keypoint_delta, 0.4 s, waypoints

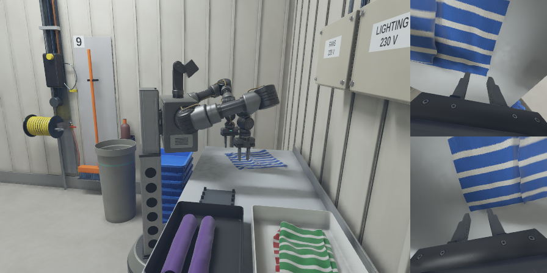R 227 494 1418, 0 100 0, 98 0 22, 38. L 166 495 1673, 0 100 0, -98 0 -22, 38. Base. Camera 558, 0 25 97, 100 -1 0

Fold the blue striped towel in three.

R493551500 L494550502496499499504499501 B500500500
